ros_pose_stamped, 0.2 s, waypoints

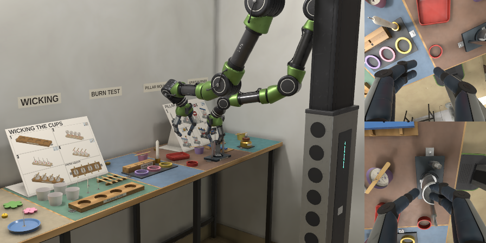R 566 -82 891, -3 -3 -100, -99 -14 4, 19, tips 0 -20 146, 12 16 147, -12 15 146. L 574 154 975, 1 0 -100, -47 -88 0, 33, tips 0 25 146, 12 -25 147, -12 -24 147. Base. Camera -851 1658 1426, 68 -71 -19, -72 -69 0
right_pose: {position: {x: 0.5664, y: -0.0821, z: 0.8911}, orientation: {x: 0.753, y: -0.657, z: -0.002, w: 0.022}}
right_gripper: {position: 0.0185}
right_thumb: {thumb_x: 0.0000, thumb_y: -0.0202, thumb_z: 0.1457}
right_index: {index_x: 0.0115, index_y: 0.0162, index_z: 0.1467}
right_middle: {middle_x: -0.0115, middle_y: 0.0147, middle_z: 0.1459}
left_pose: {position: {x: 0.5743, y: 0.1538, z: 0.9751}, orientation: {x: -0.971, y: 0.240, z: -0.003, w: 0.000}}
left_gripper: {position: 0.0329}
left_thumb: {thumb_x: 0.0000, thumb_y: 0.0254, thumb_z: 0.1456}
left_index: {index_x: 0.0115, index_y: -0.0247, index_z: 0.1469}
left_middle: {middle_x: -0.0115, middle_y: -0.0243, middle_z: 0.1466}
base: {forward: 0.0000, left: 0.0000, turn_left: 0.000}

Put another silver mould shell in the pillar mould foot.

right_pose: {position: {x: 0.5666, y: -0.0822, z: 0.8912}, orientation: {x: 0.753, y: -0.657, z: -0.002, w: 0.022}}
right_gripper: {position: 0.0222}
right_thumb: {thumb_x: 0.0000, thumb_y: -0.0201, thumb_z: 0.1456}
right_index: {index_x: 0.0115, index_y: 0.0194, index_z: 0.1468}
right_middle: {middle_x: -0.0115, middle_y: 0.0185, middle_z: 0.1468}
left_pose: {position: {x: 0.5739, y: 0.1538, z: 0.9753}, orientation: {x: -0.971, y: 0.240, z: -0.002, w: 0.000}}
left_gripper: {position: 0.0326}
left_thumb: {thumb_x: 0.0000, thumb_y: 0.0255, thumb_z: 0.1453}
left_index: {index_x: 0.0115, index_y: -0.0250, index_z: 0.1467}
left_middle: {middle_x: -0.0115, middle_y: -0.0247, middle_z: 0.1467}
base: {forward: 0.0000, left: 0.0001, turn_left: 0.000}
